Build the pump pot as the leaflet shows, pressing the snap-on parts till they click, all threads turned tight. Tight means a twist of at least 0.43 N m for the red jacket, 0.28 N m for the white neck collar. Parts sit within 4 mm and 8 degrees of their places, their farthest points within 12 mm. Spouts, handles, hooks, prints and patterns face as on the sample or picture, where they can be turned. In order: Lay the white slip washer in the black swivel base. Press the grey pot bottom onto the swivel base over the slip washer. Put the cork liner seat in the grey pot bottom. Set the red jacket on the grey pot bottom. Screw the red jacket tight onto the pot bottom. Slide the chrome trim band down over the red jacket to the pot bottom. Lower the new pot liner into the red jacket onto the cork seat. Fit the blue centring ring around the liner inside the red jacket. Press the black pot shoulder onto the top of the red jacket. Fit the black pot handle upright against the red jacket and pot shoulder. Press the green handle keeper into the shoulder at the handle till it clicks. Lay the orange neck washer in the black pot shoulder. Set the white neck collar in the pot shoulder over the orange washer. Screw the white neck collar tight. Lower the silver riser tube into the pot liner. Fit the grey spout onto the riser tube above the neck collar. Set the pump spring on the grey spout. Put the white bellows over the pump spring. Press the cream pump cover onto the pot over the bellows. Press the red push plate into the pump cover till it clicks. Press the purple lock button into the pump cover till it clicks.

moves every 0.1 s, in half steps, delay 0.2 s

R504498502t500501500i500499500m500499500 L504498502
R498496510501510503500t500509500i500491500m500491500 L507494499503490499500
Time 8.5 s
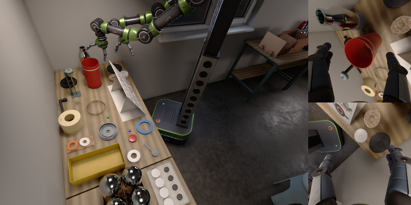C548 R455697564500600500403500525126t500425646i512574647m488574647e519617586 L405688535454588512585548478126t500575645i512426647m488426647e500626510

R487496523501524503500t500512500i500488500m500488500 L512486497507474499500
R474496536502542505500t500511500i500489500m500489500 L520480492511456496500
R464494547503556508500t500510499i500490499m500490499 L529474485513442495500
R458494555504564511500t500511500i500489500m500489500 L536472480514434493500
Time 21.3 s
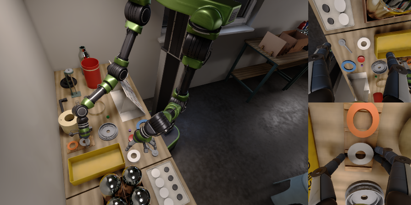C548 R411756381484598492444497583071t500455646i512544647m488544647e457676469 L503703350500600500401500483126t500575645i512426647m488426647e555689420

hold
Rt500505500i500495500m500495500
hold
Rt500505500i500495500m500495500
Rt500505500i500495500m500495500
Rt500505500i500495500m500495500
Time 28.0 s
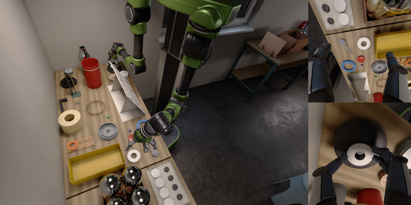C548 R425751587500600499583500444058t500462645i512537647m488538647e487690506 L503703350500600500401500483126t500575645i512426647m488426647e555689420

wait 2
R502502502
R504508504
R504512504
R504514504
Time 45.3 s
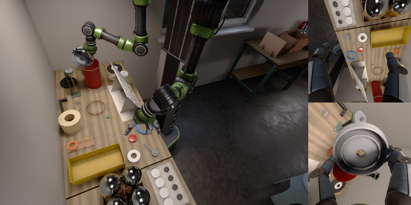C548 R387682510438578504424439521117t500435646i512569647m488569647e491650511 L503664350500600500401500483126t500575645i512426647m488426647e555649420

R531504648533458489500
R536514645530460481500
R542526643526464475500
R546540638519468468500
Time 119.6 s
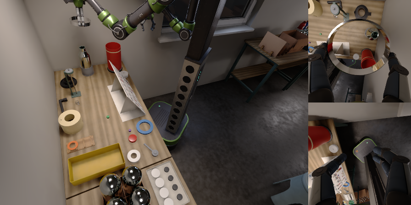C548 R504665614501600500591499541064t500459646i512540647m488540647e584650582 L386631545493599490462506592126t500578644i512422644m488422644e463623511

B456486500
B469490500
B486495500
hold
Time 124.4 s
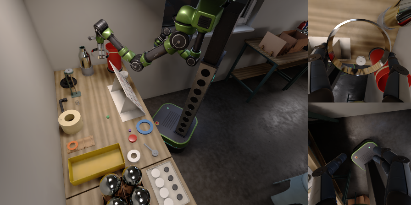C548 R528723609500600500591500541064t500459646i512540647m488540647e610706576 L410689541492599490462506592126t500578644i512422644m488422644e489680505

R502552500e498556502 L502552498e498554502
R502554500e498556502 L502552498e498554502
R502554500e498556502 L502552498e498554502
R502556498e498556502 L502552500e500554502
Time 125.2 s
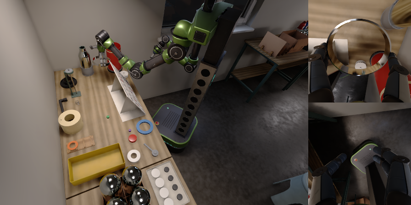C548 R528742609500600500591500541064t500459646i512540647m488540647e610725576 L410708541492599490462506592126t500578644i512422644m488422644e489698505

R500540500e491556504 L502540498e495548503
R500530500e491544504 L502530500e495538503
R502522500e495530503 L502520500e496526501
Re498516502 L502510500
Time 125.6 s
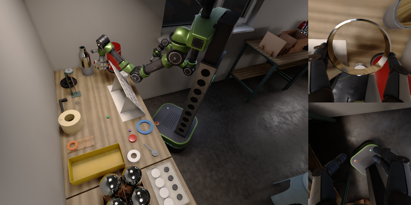C548 R528750609500600500591500541064t500459646i512540647m488540647e609734576 L410716541492599490462506592126t500578644i512422644m488422644e489707505

hold
R502502498
hold
hold
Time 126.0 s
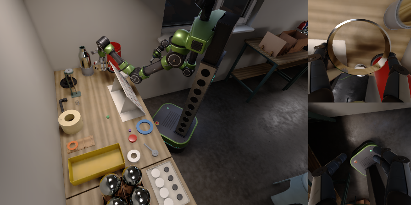C548 R528752609500600500591500541064t500459646i512540647m488540647e609738577 L410717541492599490462506592126t500578644i512422644m488422644e488710506

L506474509502502498500
L509446520505504495500
L511414530509508494500
L512394537512510490500
L511384543512512490500
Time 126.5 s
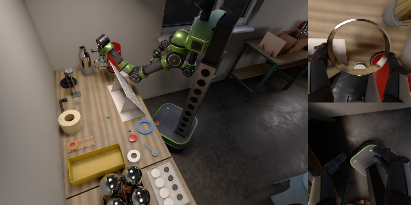C548 R528752609500600500591500541064t500459646i512540647m488540647e609738577 L411713543493599492463505593126t500578644i512422644m488422644e487709506

L514384547512514492500
L518402558509514494500
L526424572507514495500
L532452591503516496500
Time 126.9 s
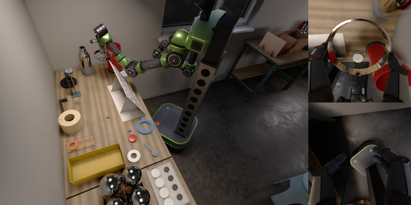C548 R528752609500600500591500541064t500459646i512540647m488540647e609738577 L413695550498600499470501595126t500578644i512422644m488422644e479698510

L542472607500516498500
L546490616500518498500
L548500618500518500500
L543510609500516500500
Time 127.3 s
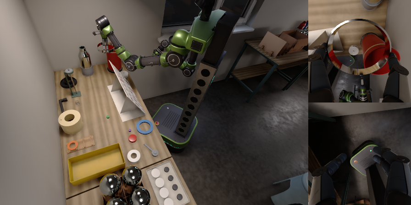C548 R528752609500600500591500541064t500459646i512540647m488540647e609738577 L418687565500600500478500598126t500578644i512422644m488422644e477691518

L540516597502514500500
L531524575500512500500
L521526553500510500500
L513522529
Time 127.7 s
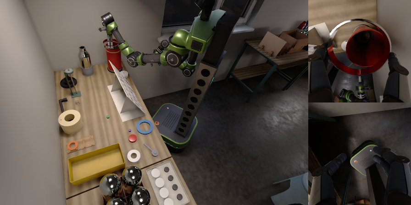C548 R528752609500600500591500541064t500459646i512540647m488540647e609738577 L425689583500600500487500599126t500578644i512422644m488422644e481688528

hold
hold
hold
hold
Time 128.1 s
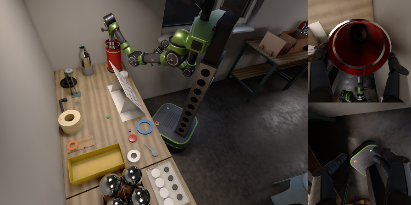C548 R528752609500600500591500541064t500459646i512540647m488540647e609738577 L427692588500600500491500600126t500578644i512422644m488422644e484689531

hold
hold
L500498498
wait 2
L500500498
L501504496
L501510496502500500500
L501512496
L502514498
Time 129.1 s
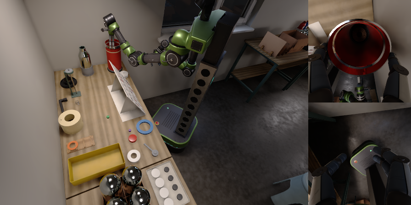C548 R528752609500600500591500541064t500459646i512540647m488540647e609738577 L426692588500600500491500600126t500578644i512422644m488422644e484689531

L502512500
L502514500
L502514498
L502514498
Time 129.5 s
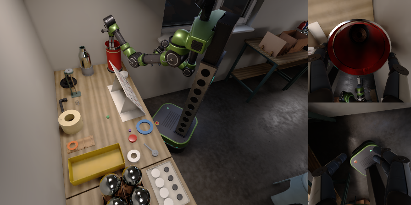C548 R528752609500600500591500541064t500459646i512540647m488540647e609738577 L426695588500600501491499600126t500578644i512422644m488422644e484691530

L502514498
L502512498
L502512498
L500512498
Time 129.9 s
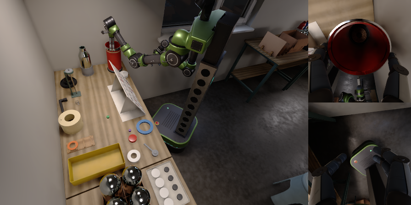C548 R528752609500600500591500541064t500459646i512540647m488540647e609738577 L426697588500600501491499600126t500578644i512422644m488422644e485692530

hold
hold
hold
L502500498
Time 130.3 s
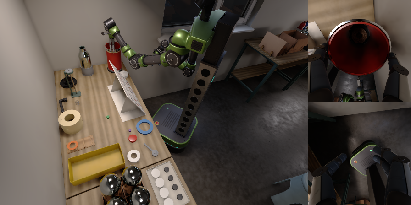C548 R528752609500600500591500541064t500459646i512540647m488540647e609738577 L426700588500600501491499600126t500578644i512422644m488422644e486693529

hold
hold
L504498499499500518500i500506502m500506502
L506500499496500534500t500491503i500505502m500505502
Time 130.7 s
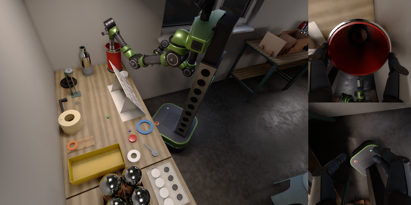C548 R528752609500600500591500541064t500459646i512540647m488540647e609738577 L426700588500600501491499600126t500578644i512422644m488422644e486693529

L508500499495500548500t500492503
L508500499495500552500t500493503i500505502m500505502
L508500499495500552500
L508500499495500552500t500494502
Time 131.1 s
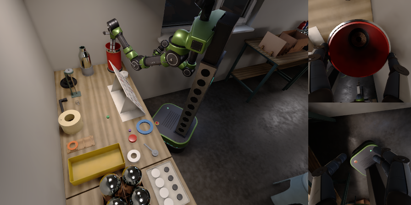C548 R528752609500600500591500541064t500459646i512540647m488540647e609738577 L426700588486599499491499600126t500578644i512422644m488421644e490698530

L508502499494500554500i500504502
L509504497494500554500
L509504497494500554500t500495502
L509506497494500554500i500503501
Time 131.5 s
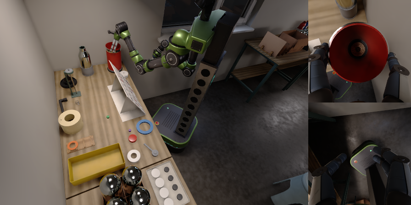C548 R528752609500600500591500541064t500459646i512540647m488540647e609738577 L427700588457590497491499600126t500577644i512422644m488421644e500707529

L508508499494500554500i500502501
L508508499494500554500
L506508499495500552500t500494503i500501500
L506508499495500552500
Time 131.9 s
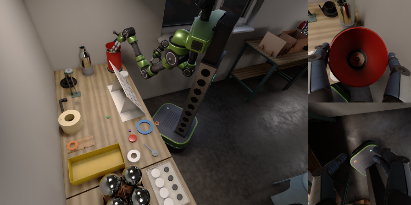C548 R528752609500600500591500541064t500459646i512540647m488540647e609738577 L427700588432573494491499600126t500578644i512423645m488421644e510717526

L506508499494500554500t500496502i500502501
L504512499494500554500
L504524499494500554500
L503540496493500550500
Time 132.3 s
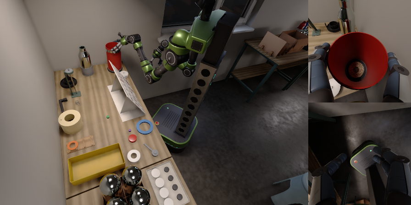C548 R528752609500600500591500541064t500459646i512540647m488540647e609738577 L427700588414550493491499600126t500577644i512424645m488422644e520724521

L502562498494500535500
L500576498
L498590498i500505502m500503501
L496596497
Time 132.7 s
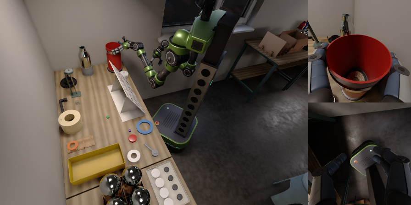C548 R528752609500600500591500541064t500459646i512540647m488540647e609738577 L428704588403524491491499600126t500578644i512422645m488422644e528730514

L496604497
L496606497500500500500
L496608497
L496606497
